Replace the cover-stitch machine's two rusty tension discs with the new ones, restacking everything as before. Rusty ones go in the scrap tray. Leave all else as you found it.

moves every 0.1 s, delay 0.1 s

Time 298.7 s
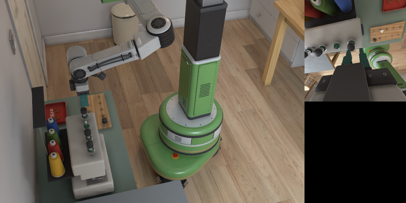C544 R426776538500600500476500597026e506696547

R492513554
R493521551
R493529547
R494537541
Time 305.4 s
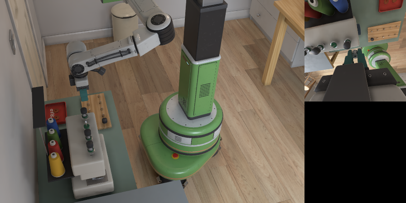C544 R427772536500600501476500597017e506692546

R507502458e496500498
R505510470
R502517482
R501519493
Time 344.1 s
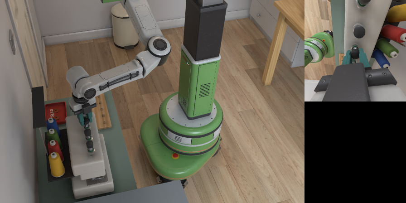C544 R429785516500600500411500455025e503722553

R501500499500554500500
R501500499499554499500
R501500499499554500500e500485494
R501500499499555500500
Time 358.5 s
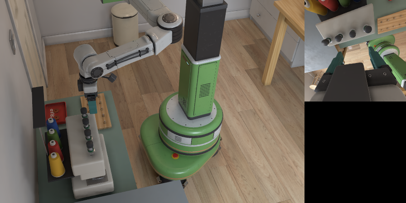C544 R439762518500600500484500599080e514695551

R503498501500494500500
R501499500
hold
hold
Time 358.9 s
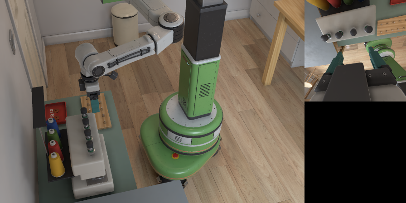C544 R440761518500600500476500597080e515694552

hold
hold
hold
hold
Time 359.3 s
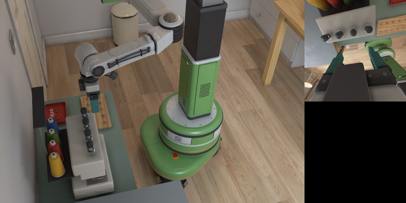C544 R440761518500600500476500597080e515694552

hold
hold
hold
hold
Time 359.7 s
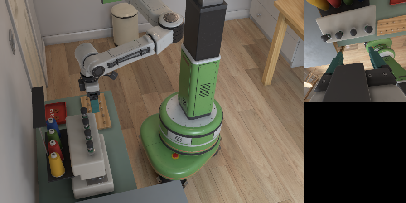C544 R440762518500600500476500597080e515694552

done
